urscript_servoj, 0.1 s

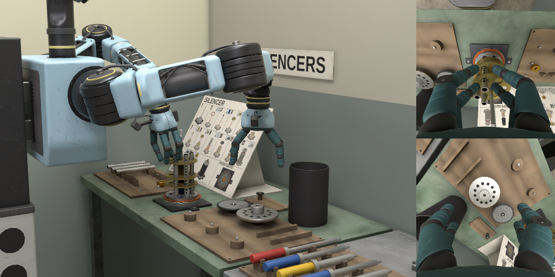R joints 107 38 -107 95 -77 83 94, 499 -155 168, 0 0 -100, -76 65 0, 107, tips 19 -61 131, 19 62 131, -19 61 131, -19 -61 131. L joints 118 39 -117 131 90 -70 -1, 377 104 142, 19 0 -98, 0 100 0, 21, tips 19 18 131, 19 -19 131, -19 -18 131, -19 18 131. Torso joints 661. Base. Camera -359 -1374 502, 50 85 -18, 86 -51 0
servoj([1.8711, 0.6630, -1.8691, 1.6504, -1.3414, 1.4424, 1.6398]) # right
rq_move(12) # right
set_thumb([0.019, -0.061, 0.131]) # right
set_index([0.019, 0.062, 0.131]) # right
set_middle([-0.019, 0.061, 0.131]) # right
set_ring([-0.019, -0.061, 0.131]) # right
servoj([2.0612, 0.6769, -2.0360, 2.2860, 1.5669, -1.2161, -0.0187]) # left
rq_move(208) # left
set_thumb([0.019, 0.018, 0.131]) # left
set_index([0.019, -0.019, 0.131]) # left
set_middle([-0.019, -0.018, 0.131]) # left
set_ring([-0.019, 0.018, 0.131]) # left
set_torso([0.661])
set_base([0.000, 0.000, 0.0000])

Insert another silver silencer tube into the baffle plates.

servoj([1.8714, 0.6636, -1.8691, 1.6515, -1.3416, 1.4424, 1.6403]) # right
set_middle([-0.019, 0.062, 0.131]) # right
servoj([2.0973, 0.6935, -1.9992, 2.3140, 1.6193, -1.2482, -0.0169]) # left
rq_move(209) # left
set_thumb([0.019, 0.019, 0.132]) # left
set_index([0.019, -0.018, 0.131]) # left
set_middle([-0.019, -0.019, 0.131]) # left
set_base([0.000, 0.000, -0.0001])
